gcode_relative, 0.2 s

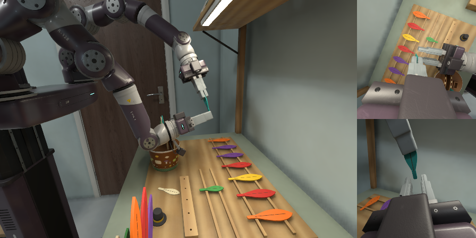R 592 -41 236, 94 26 21, 18 -93 33, 24. L 586 -14 308, 29 -43 -85, -95 -25 -20, 2. Base. Camera 474 -621 413, 2 96 -30, 100 -5 -6

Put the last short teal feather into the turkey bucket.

T1 G91 G1 X0.5 Y-20.2 Z-11.7 A-0.6 B5.2 C-2.0 S39.7
T2 G91 G1 X-22.0 Y4.5 Z7.2 A3.5 B3.1 C1.1 S0.0
